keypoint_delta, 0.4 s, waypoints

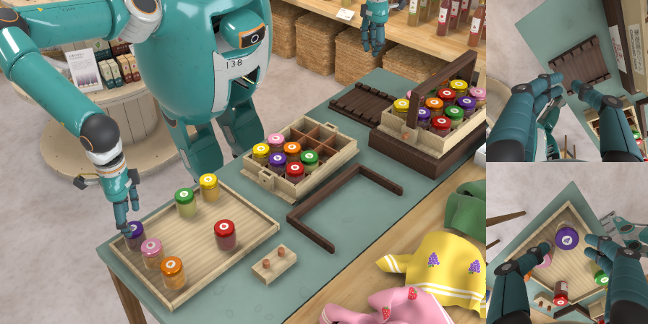R -313 809 785, 0 100 3, -9 -3 100, 53, tips 0 -36 145, 12 34 146, -12 35 147. L 298 750 1324, -1 100 1, 20 1 -98, 12, tips 0 15 146, 12 -14 147, -12 -14 146. Base. Camera 1711, -5 65 76, 100 8 0

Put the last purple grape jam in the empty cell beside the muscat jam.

R502531501500501495499501504t500500500i500500500m500501500 L500500500501500496499500504t500500500i500501500m500501500
